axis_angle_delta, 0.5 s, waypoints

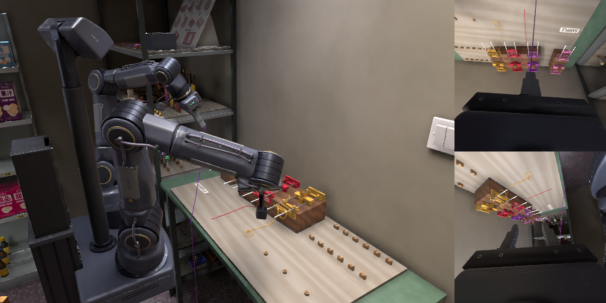R 368 -318 1081, 37 70 -62, -89 46 -1, 50. L 365 10 1190, 49 -3 -87, 5 100 0, 0. Base. Camera -108 -977 1522, 47 80 -37, 86 -51 -2

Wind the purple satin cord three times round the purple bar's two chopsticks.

right position: 0.0 0.0 0.0
left position: 5.4 -3.6 15.7; rotation: -0.04 -1.00 0.00 25.1
base: 0.0 0.0 0.0
